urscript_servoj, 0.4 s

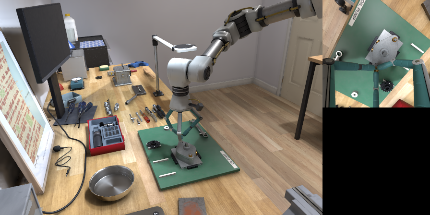R joints 55 61 -78 100 70 -74 39, 523 -386 61, 0 1 -100, 100 2 0, 9, tips 0 -11 166, 10 5 167, -10 5 167. Torso joints 489. Base. Camera 834 381 605, -26 -86 -43, -95 32 -5
servoj([0.9560, 1.0703, -1.3578, 1.7457, 1.2196, -1.2955, 0.6744])
rq_move(242)
set_thumb([0.000, -0.011, 0.166])
set_index([0.010, 0.005, 0.167])
set_middle([-0.010, 0.005, 0.167])
set_torso([0.489])
set_base([0.000, 0.000, 0.0000])

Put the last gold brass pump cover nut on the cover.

servoj([0.9327, 1.0571, -1.3648, 1.7265, 1.1946, -1.2660, 0.6852])
rq_move(255)
set_thumb([0.000, -0.008, 0.165])
set_index([0.005, 0.003, 0.164])
set_middle([-0.005, 0.003, 0.164])
